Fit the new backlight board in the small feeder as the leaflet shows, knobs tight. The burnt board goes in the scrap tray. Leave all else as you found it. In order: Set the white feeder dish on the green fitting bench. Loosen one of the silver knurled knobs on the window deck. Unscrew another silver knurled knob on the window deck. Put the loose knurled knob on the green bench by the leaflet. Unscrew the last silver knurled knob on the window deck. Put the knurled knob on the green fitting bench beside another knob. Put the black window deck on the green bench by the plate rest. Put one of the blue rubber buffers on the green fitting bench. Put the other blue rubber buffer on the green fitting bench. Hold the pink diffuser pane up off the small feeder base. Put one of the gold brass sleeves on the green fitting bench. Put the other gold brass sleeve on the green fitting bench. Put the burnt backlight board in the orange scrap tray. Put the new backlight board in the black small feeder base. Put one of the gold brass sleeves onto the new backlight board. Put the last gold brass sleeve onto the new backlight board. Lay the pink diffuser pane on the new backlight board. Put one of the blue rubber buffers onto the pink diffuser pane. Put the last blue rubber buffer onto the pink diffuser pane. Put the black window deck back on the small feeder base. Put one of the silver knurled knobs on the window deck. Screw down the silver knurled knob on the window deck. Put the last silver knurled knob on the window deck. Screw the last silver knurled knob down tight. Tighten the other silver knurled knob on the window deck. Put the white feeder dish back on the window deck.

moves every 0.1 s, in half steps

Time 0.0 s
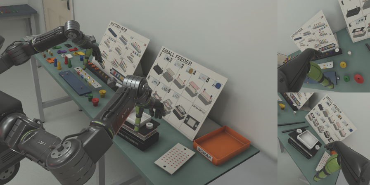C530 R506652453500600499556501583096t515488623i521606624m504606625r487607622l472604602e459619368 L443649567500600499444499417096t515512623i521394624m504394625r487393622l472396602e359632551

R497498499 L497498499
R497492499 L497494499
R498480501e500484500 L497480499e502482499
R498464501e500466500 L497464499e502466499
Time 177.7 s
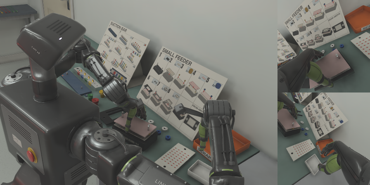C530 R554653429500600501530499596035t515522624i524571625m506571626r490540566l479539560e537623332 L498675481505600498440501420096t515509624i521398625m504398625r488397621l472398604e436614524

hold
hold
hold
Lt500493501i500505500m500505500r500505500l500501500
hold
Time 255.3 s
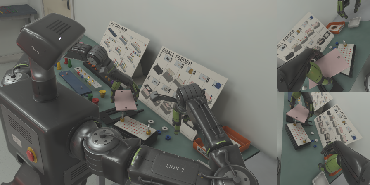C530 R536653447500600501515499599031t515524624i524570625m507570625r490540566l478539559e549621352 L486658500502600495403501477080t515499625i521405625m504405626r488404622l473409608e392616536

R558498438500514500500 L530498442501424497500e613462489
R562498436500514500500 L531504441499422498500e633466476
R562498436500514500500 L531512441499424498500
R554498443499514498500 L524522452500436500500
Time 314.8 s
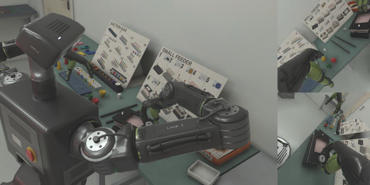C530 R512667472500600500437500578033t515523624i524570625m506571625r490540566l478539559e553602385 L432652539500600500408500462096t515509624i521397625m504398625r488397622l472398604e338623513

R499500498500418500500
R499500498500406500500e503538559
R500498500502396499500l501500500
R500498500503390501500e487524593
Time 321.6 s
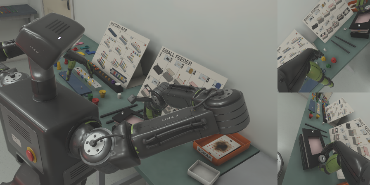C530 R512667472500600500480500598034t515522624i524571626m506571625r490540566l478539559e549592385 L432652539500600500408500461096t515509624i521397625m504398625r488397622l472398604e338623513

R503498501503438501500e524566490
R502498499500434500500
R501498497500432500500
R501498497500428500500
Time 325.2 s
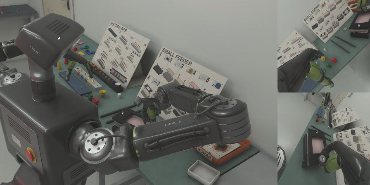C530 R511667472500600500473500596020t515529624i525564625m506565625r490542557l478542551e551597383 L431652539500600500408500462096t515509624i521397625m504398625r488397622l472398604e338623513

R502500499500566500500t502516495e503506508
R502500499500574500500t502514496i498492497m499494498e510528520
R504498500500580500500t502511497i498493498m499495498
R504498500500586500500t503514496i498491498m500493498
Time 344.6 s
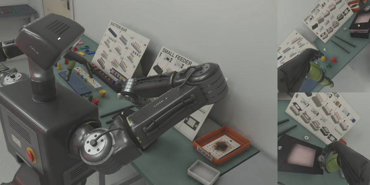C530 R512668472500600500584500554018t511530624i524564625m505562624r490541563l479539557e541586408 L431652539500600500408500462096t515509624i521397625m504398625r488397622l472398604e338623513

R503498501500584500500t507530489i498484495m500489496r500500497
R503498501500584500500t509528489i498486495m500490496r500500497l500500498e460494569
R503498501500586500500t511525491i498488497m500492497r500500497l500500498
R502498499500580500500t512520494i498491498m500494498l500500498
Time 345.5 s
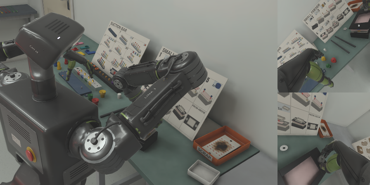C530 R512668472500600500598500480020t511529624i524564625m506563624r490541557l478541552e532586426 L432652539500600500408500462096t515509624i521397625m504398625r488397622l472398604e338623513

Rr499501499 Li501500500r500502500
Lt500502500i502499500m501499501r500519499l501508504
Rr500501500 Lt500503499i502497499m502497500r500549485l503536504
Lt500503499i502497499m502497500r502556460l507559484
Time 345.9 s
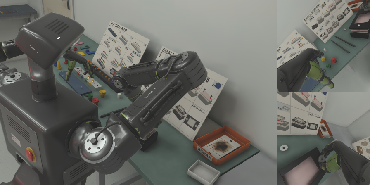C530 R512668471500600500598500480020t511529624i524564625m506562624r490542556l478542551e532586426 L431652539500600500408500462096t515511623i523396625m505396625r487422619l473412609e338623513

Lr503538449l506551456
Lr502513462l503523455
Lm500499500l501503475
Ll500499492
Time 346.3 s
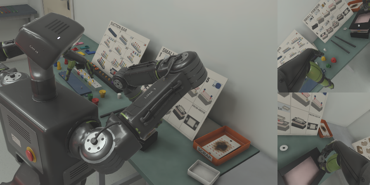C530 R512668471500600500598500480020t511529624i524564625m506562624r490543556l478542551e532586426 L431652539500600500408500461096t515512623i524396625m506394625r490460567l479462563e338623513

Ll500499497
Rt512517495i498491497m500496498
Rt508512497i499494498m500497499 L505498497500502500500t500487501i500508500m500509500
Rt502503500i500499500m500499500 L519498493500506500500t500484501i500512500m500512500
R504492502t500498500i500502500m500502500 L537498487500514500500t500486501i500512500m500512500
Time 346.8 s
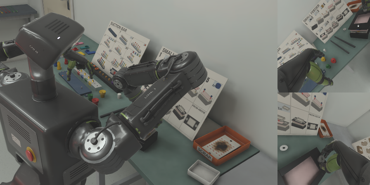C530 R512668471500600500598500480020t511528624i524564625m506562624r490543556l478542551e532586426 L433652538500600500407500463083t515501624i523404626m506402625r490460566l478461560e339623514

R503480501t500496500i500504500m500504500 L560498479500522500500t500488500i500511500m500512500
R505464497500498500500t502494500i500507500m500507500r500500501l500500501 L579498472500530500500t500486500i500513500m500512500
R510446489500492500500t503492500i500508500m500509501r500499502l500498504 L594498466501536502500t500487500i500512500m500512500e576482554
R522438475500478500500t503494500m500507501r500498506l500499503 L602498460502538499500t500495500i500510500m500512500e589476553
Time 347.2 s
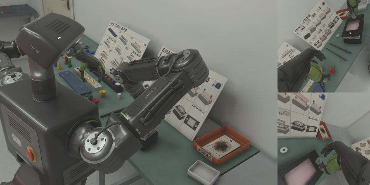C530 R513661471500600500598500482034t512522624i524571625m506570624r490542557l478541552e532583422 L449653533499600499401499484052t515485624i523420625m506417625r490460566l478461560e352620524

R545450451500456500500t502497500r500499504l501498505e539476396 L606496458502540499500t500498500i500505500m500505500e596482549
R564468432500438500500i500501500l501500503e558496358 L603498458500540500500t500498500i500503500m500505500e603490545
R573486424500430500500t501500500m500501500r500500502l500500503e566528332 L604498459500540500500t500497500e609492539
R574496422500428500500l500500502e556558313 L603498462500538500500t500494499i500504499m500504499r500500499l501500499e609494529
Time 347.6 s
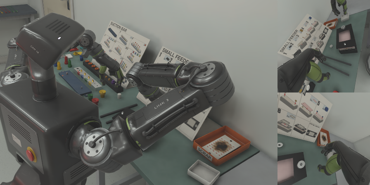C530 R525653459500600500597500523040t514519624i524574625m506573625r490541562l478540557e543582393 L472652525499600500401499514042t515482625i523425625m506425625r490460566l478461560e375617534

R570498424500428500500r500500502e536582304 L602498463501538497500t500499500i500501500m500501500e610496522
R567498426500428500500r500500502l501500501e512604307 L597498463501538497500
R566498428502432499500r500500502l501500501 L592496467502536499500
R563498431501434497500 L589498466500536500500r500500501
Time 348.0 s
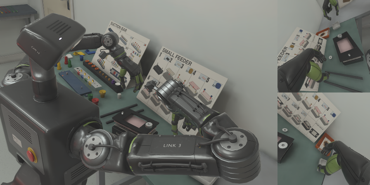C530 R540653443499600500572500569040t515519624i524574625m506574625r490541564l479540559e546603353 L493652517499600500409499541040t515481624i523426625m506425625r490460565l479461559e399617536

R561498434501436497500r500499501 L592506467499536498500
R558498438501440497500r500499501 L590520468500534500500
R547498450499452498500 L574550475500528500500e587524477
R530498465499464498500 L552578482501520497500
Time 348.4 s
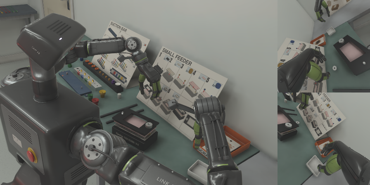C530 R552654430500600501538500593040t515519624i524574625m506574625r490540566l479540559e538623334 L513658510499600500422499562040t515481625i523426625m506425625r490460566l479461559e422620532

R513496483499480498500 L528592492501512497500
L510592496
L502572499501502497500
L499550498
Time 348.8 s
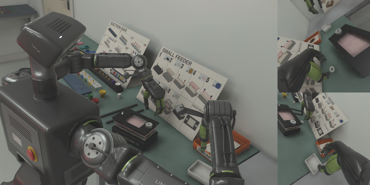C530 R554653428500600500529500596040t515519624i524574625m506574625r490540566l479540559e537624332 L517677509500600500426500567040t515481625i523426625m506425625r490460566l479461559e426631530

L499526498
L499508498500500500500
hold
hold
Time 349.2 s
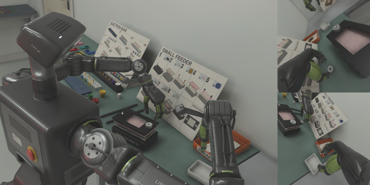C530 R554653428500600500530500596040t515519624i524574625m506574625r490540566l479540559e537624332 L517681509500600500426500567040t515481625i523426625m506425625r490460566l479461559e426633530

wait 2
L497496502
R494496501 L495496503
L495498503e501494502
Le501492502
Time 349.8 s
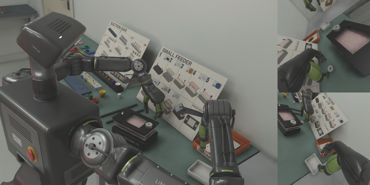C530 R554653428500600500529500596040t515519624i524574625m506574625r490540566l479540559e537624333 L517680509500600500426500567040t515481625i523426625m506425625r490460566l479461559e426632530

hold
L497496499
R497498502
L496508500
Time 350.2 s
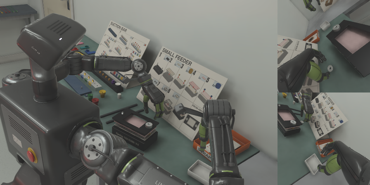C530 R554653428500600500530500596040t515519624i524574625m506574625r490540566l479540559e537625333 L517680509500600500426500567040t515481625i523426625m506425625r490460566l479461559e426631530

L493520500
R497498499 L492528498
L494532499
L497532499
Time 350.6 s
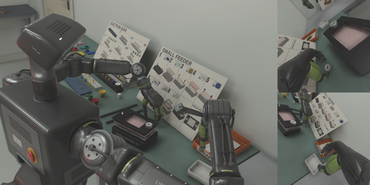C530 R554653428500600500530500596040t515519624i524574625m506574625r490540566l479540559e537624333 L516686509500600500426500567040t515481625i523426625m506425625r490460566l479461559e425635530

L497526499
L497514499
hold
hold
Lt500495500i500505500m500505500
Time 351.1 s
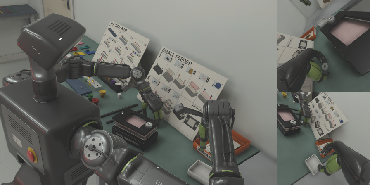C530 R554653428500600500530500596040t515519624i524574625m506574625r490540566l479540559e537624333 L516690509500600500426500567040t515481625i523426625m506425625r490460566l479461559e425637530

hold
Lt500495500i500505500m500505500
Lt500495500i500505500m500505500
Lt500495500i500505500m500505500
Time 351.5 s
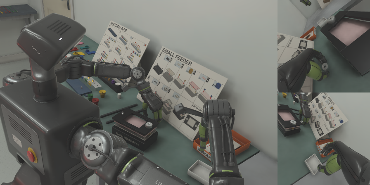C530 R554653428500600500530500596040t515519624i524574625m506574625r490540566l479540559e537624333 L516690509500600500426500567028t515475625i523432625m506432625r490460566l479461559e425637530

Lt500495500i500505500m500505500
Lt500495500i500505500m500505500
Lt500498499i500501499m500501499
Lt500493498i500502499m500502499r500500499l500500499
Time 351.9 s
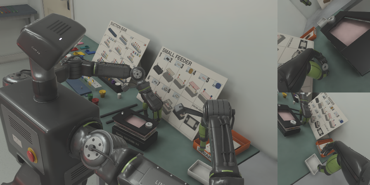C530 R554653428500600500530500596040t515519624i524574625m506574625r490540566l479540559e537624333 L516690509500600500426500567023t515473625i524436626m506435626r490460566l479461559e425637530

Lt501488497i499504499m500504498r500500497l500500497
Lt501488497i499505499m500505498
Lt501488497i499506498m500507498r500500497l501500497
L497494499r500500497l501499498
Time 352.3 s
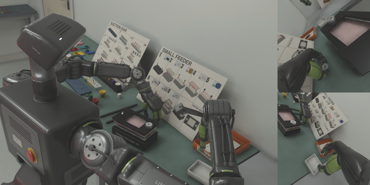C530 R554653428500600500530500596040t515519624i524574625m506574625r490540566l479540559e537624333 L516690509500600500426500567021t515471624i524436625m506435625r490460563l479461556e425637530

L497482499r500500497l501499498
L498466501r500500497l500500498
L497442499500498500500
L493422497500496500500r500499497l500500498e497454507
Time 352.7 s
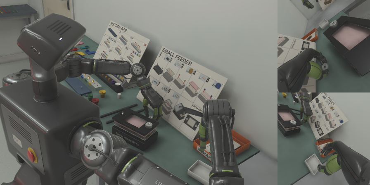C530 R554653429500600500530500596040t515519624i524574625m506574625r490540566l479540559e537624333 L516683509500600500425500566021t515471624i524436625m506435626r490460560l479460554e425634530

L488404496500488500500
L480396494500478500500
L464408487500456500500r499499498l500499499
L447430479500434500500
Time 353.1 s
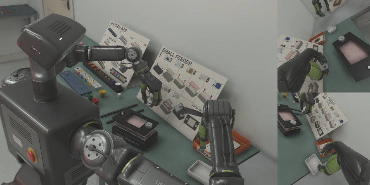C530 R554653428500600500530500596040t515519624i524574625m506574625r490540566l479540559e537624333 L512663507500600500414500551021t515471624i524436625m506435626r490459557l479460552e418621533

L439458477500426500500e429434511
L440482476499424498500r500498499l500499499
L442498475497424499500e462476503
L439500474497420499500e480502503
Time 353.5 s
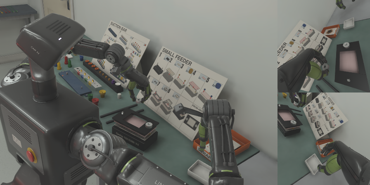C530 R554653428500600500530500596040t515519624i524574625m506574625r490540566l479540559e537624333 L499658502500600500400500499021t515471624i524436625m506435626r490457556l478458551e406611535

L435498474500414500500e500496500
L435500474500412500500
L437506473500416500500
L451516481500434500500
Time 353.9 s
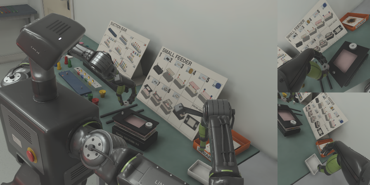C530 R554653428500600500530500596040t515519624i524574625m506574625r490540566l479540559e537624333 L487658497500600500416500446021t515471624i524436625m506435626r490457556l478458551e408609534

L468522489500458500500
L482520494499480503500
hold
hold
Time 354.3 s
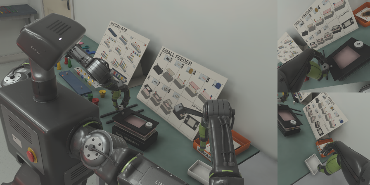C530 R554653428500600500530500596040t515519624i524574625m506574625r490540566l479540559e538624333 L482662495500600500433500426021t515471624i524436625m506435626r490457556l478458551e412609533

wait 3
L498500501
hold
L497500499
hold
hold
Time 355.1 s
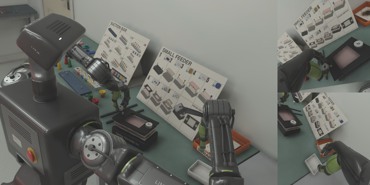C530 R554653428500600500530500596040t515519624i524574625m506574625r490540566l479540559e537624333 L482662495499600500433500426021t515471624i524436625m506435626r490457556l478458551e413609533

L507500493500498500500
L515504486
L513506487
L506508494
